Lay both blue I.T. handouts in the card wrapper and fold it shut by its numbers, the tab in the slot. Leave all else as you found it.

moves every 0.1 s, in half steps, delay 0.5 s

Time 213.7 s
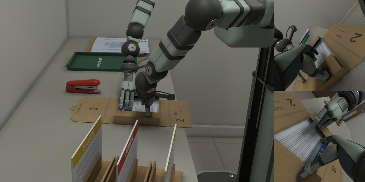C523 R500636553500599510492510401081t523472594i518592603m504594604r485621582e521533614 L518635533501598517494518402030t513490591i513431591m505463563r492467555e546536473

R503502503t497496497r501496505 L545480526514484525500t500506501i500493500
Rt494495496r501496505 L551498545503480531500i501496499
Rt496497497r501498503 L551506551497478531500t500503499
Rt502498498r500501499 L544508544497480525500
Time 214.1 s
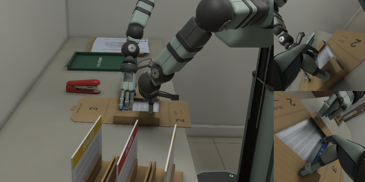C523 R500637553500600510493510401081t523476597i518592603m504594604r485622581e521533614 L519629530500595530494530405044t514500599i512422600m505463563r492467555e552535466

L532508533497484520500
L518504521497492511500
L507500510499498504500
hold
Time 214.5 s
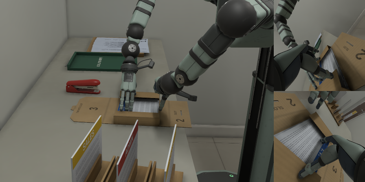C523 R500637553500600510492510401081t521472594i518592603m504594604r485619585e521533614 L529623535478589539499540408059t513509604i513412604m505463563r492467555e563536458

L501500501
hold
hold
B500500501
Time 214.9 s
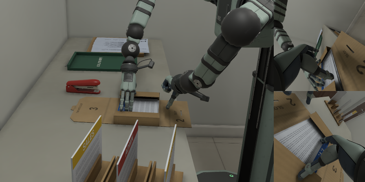C523 R500637553500600510492510401081t523471593i518592603m504594604r486619585e521533614 L534624541464586535502538408060t513510603i513411604m505463563r492467555e566541456

R501500504 B500499503
R500500506500502500500 B500499504
R500500508 B499498506
R499500510500504500500 B499498507
R499500510500504500500 B499498508
R499500513500504500500 B499498510
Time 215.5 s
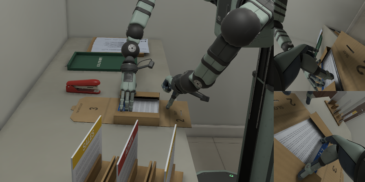C523 R500637553500600510493510401081t523471593i518592603m504594604r486619586e521533614 L534625541464586535503538408060t513510603i513411604m505463563r492467555e566541456

R497500514500504500500 B499497511
R497500514499506499500 B499496512
R496500516499506499500 B499496514
R496500518500506500500 B499496515
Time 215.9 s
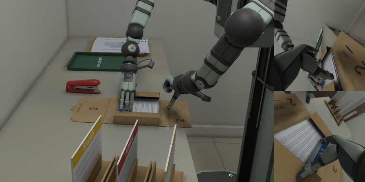C523 R500637553500600510492510401081t524471593i518592603m504594604r486619585e521533614 L535625540463586534504538408060t513510603i513411604m505463563r492467555e568541456

R494500517500506500500 B499495516
R493500518500506500500 B498495517
R493500521500508500500 B498495518
R494500523500508500500t491504504r500504495 B498495519
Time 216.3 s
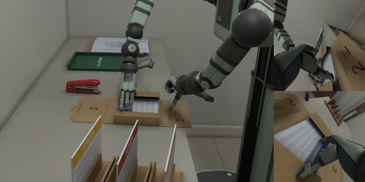C523 R500637553500600510492510401081t524471593i518592603m504594604r486619585e519533614 L536625539462586533507538408060t513510603i513411604m505463563r492467555e572541456

R494500523500508500500t492506505 B499494520
R491500523499508501500t492507505r500504495 B499494521
R489500523499508501500t491505503r500504495 B498494522
R490500524500508500500t492502500r499504495 B498494522
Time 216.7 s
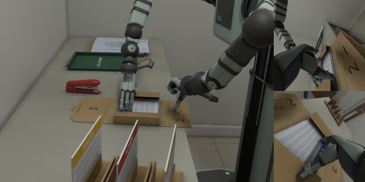C523 R500637553501600510493510401081t524471593i518592603m504594604r485619585e518532614 L539625537460586531512538408060t513510603i513411604m505463563r492467555e579541456

R493500524500508500500t492498497r499504495 B498494523
R491500525500508500500 B498494523
R490500527500510500500 B498493524
R490500527500510500500 B498493524
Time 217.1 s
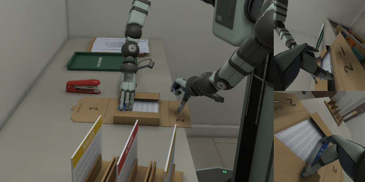C523 R500637553500600510493510401081t517476597i518592603m504594604r485622582e515532614 L541624535459586529517538409060t513510603i513411604m505463563r492467555e586541456

R490500527500508500500 B498493524
R490500527500508500500 B498493524
R490500527500510500500 B498493525
R489500525500510500500 B498493525
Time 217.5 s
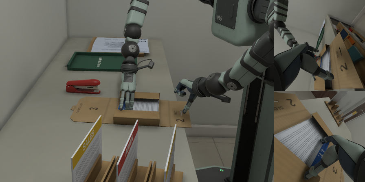C523 R500637552500600510493510401081t509477596i518592603m504594604r484627575e512531614 L545625533456586525524538411060t513510603i513411604m505463563r492467555e595541457

R490500527500508500500e494502523 B498493525
R490500527500508500500e493504524 Le504508499 B498493524
R491500525500510500500 B498494524
R491500525500510500500 B498494524
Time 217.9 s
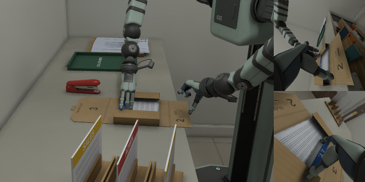C523 R500637552500600510494510401081t508476595i518592603m504594604r484627574e509530613 L549624531455586522531538413060t513510603i513411604m505463563r492467555e605541459

R491500525500508500500 B498493523
R490500524500508500500 B498493522
R490500524500508500500 B498494522
R490500524500508500500 B498494522
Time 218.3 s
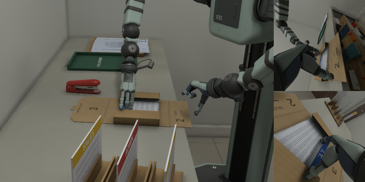C523 R500637552500600510494510401081t508476595i518592603m504594604r484627574e506529613 L553625529453586519537538416060t513510603i513411604m505463563r492467555e615542462

R493500521500508500500 B498494521
R493500521500508500500 B498495520
R493500521500506500500 B498495519
R493500518500506500500 B499495518
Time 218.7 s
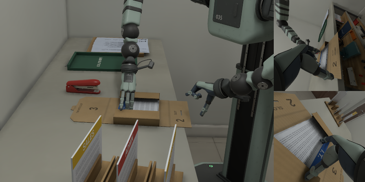C523 R500637552500600510494510401081t507476595i518592603m504594604r484627574e503529612 L557624528452586515543538418060t513510603i513411604m505463563r492467555e624542465

R494500517500506500500 B499495516
R494500517500506500500 B499496515
R494500517500506500500 B499496515
R494500514 B499496514
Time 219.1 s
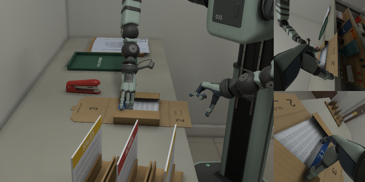C523 R500637552500600510494510401081t507476595i518592603m504594604r484627574e501528611 L561624527451586513548538421060t513510603i513411604m505463563r492467555e632542469

R496500513500504500500 B499496512
R496500513500504500500 B499497511
R496500513501504499500 B499498509
R497500508 B499498508
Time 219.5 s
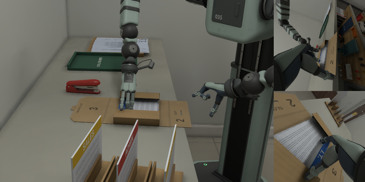C523 R500637551500600509494509401081t507476595i518592603m504594604r484627574e499527610 L564624526451586510552538424060t513510603i513411604m505463563r492467555e637542472

R499500507500502500500 B499498507
R499500507 B499498506
R497500506500502500500 B500499504
hold
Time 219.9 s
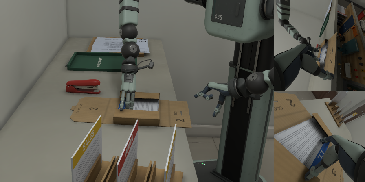C523 R500637551500600509495509401081t507476595i518592603m504594604r484627574e497527609 L566624526450586508555538426060t513510603i513411604m505463563r492467555e642542474

hold
R501500501
hold
hold
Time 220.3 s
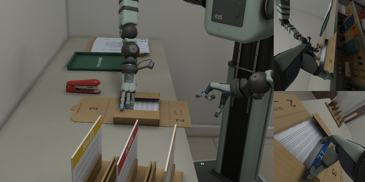C523 R501637551500600510495510401081t507476595i518592603m504594604r484627574e496527609 L567624526450586507556538427060t513510603i513411604m505463563r492467555e644542476

hold
hold
hold
hold
hold
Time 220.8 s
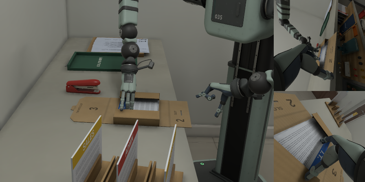C523 R500637551500600510495510401081t507476595i518592603m504594604r485627574e496527608 L567625525450586507556538427060t513510603i513411604m505463563r492467555e644542476

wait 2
R500504503
hold
R500506503t488501499r501494508
Rt488500498r501491512
R501506504t488499496m499500501r501490512
Rt488498494m499500502r501490510
Rt490499494r501497503
Rt494500497r501500499
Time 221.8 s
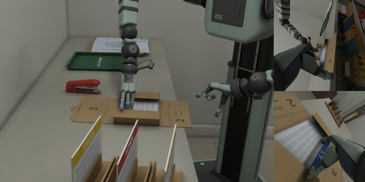C523 R500637551500600509495509401081t507476595i518592603m504594604r485627574e496527608 L567624525450586507556538427060t513510603i513411604m505463563r492467555e644542476

R499508504t497502500m500501500r500506493
hold
L499506501
L499528501
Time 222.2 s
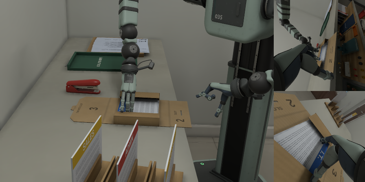C523 R501637551500600509495509401081t493476592i518592603m503594605r485618586e496527609 L567624525450586507556538427060t513510603i513411604m505463563r492467555e644542476

R500508503 L499554501500502500500
L497576503
L497586503500502500500
L499590504500502500500
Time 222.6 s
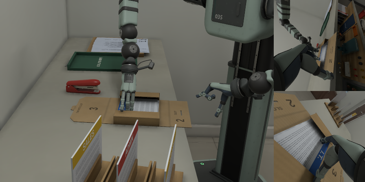C523 R500637551500600508495508400081t486477590i518592603m503594605r485622581e496528609 L567625526450586507556538427060t513510603i513411604m505463563r492467555e644542476

L493580504500502500500
L482546504
L472506503
L477482503
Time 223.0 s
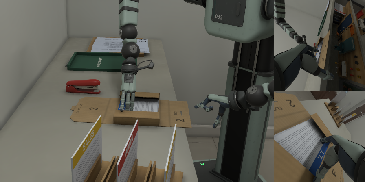C523 R500637551500600508495508400081t486477590i518592603m503594605r485623580e496528609 L567638526450586508555538426060t513510603i513411604m505463563r492467555e638549476

L486468503
L490454501e513466490
L487440501e516460490
L476428504497496497500
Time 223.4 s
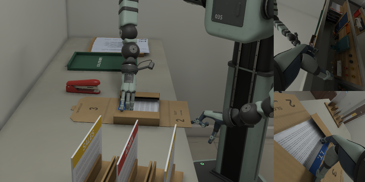C523 R500637551500600508495508400081t486477590i518592603m503593605r485623580e496528609 L564651527450586508555539426060t513510603i513411604m505463563r492467555e629561478

L463422506496494493500i499499499
L450426507496492490500
L441438508496492490500i498497499
L434450510496492490500i498495498
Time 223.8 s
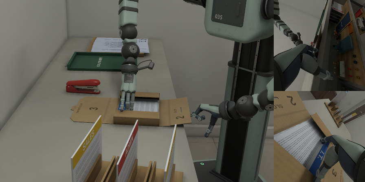C523 R500637551500600508495508400081t486477590i518592603m503594605r485623580e496528609 L561643527451587508555538426060t513510603i514412604m505463563r492467555e629557477

L429462508496492490500
L425476510496492490500i499494498
L428490510497492492500i499495498
L443506508497492492500e443500520
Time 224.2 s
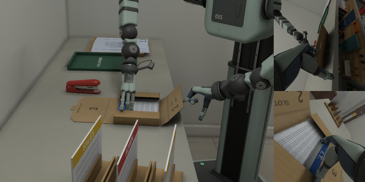C523 R500637551500600508495508400081t486477590i518592603m503594605r485623580e496528609 L554630527454589504559534427059t513510603i514414605m505463563r492467555e627545475

R501506504 L462520507496492490500e453508518
L477530506494492492500e460512517
L487534504494492492500e469516514
R500508503 L496532504494492489500
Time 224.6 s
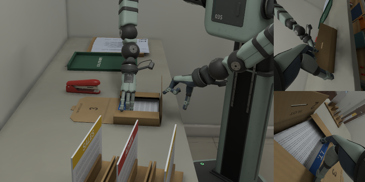C523 R500637551500600508495508400081t486477590i518592603m503594605r485623580e496528609 L537621529462592498566526430060t513510603i512411604m505463563r492467555e614537478

R500508503 L503528508496494490500i501502501
L510526521497496494500i502503502
L514524531i502504502
L516518538i503504502
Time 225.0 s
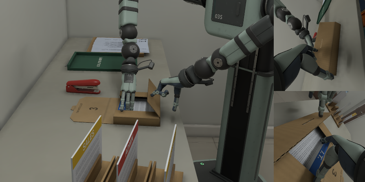C523 R500637551500600508495508400081t486477590i518592603m503594605r485623580e496527609 L529626530468595493572519433062t513510603i511407602m505463563r492467555e603537482

L514514540i503503501
L510512530i503503501
L508510517
L506510508i503502501
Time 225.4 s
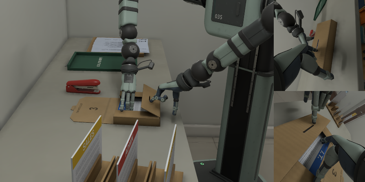C523 R500637551500600508495508400081t486477590i518592603m503594605r485623580e496528609 L530631532473596490575514436062t513510603i511407602m505463563r492467555e599540484

L504510504
L504508501i504502501
Rt497503501r500498502
Rt494505501m500500499r499497504
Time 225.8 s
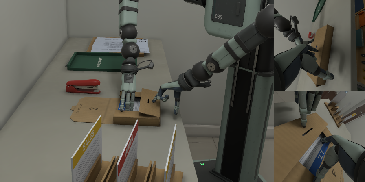C523 R500637551500600508495508400081t486477590i518592603m503594605r485623580e496528609 L532634540473596490575514436060t513510603i511411603m505463563r492467555e596543486

Rt492506499m500500498r499496505
Rt493503497r499496505 Li504503501
Rr499496505
R501506504t501499500m500499501r500498502 Li503505502
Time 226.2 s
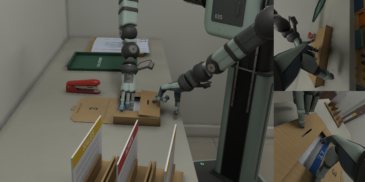C523 R500637551500600508495508400081t486477590i518592603m503594605r485623580e496528609 L532634540473596490576515436061t513510603i512411603m505463563r492467555e596544486

Rt508495502m500498503r500501499 Li503507502
Li503509503
R501508504t507495501m500500502r500504495 Li502510503
Rt506497501r500504495 Li502510503
